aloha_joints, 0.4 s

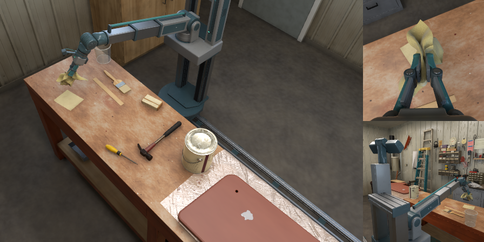R joints 2 104 176 176 -10 -70 -162, 961 -73 1084, 54 -19 -82, -34 -94 -1, 7. Torso joints 591. Base. Camera 1577 1230 2383, -50 -38 -78, -69 72 9
[0.038, 1.808, 0.176, 0.176, -0.180, -1.226, -2.824, 0.08, 0.591, 0.000, 0.000, 0.000]

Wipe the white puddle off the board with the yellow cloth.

[0.038, 1.808, 0.176, 0.176, -0.181, -1.226, -2.824, 0.06, 0.591, 0.000, 0.109, 0.001]
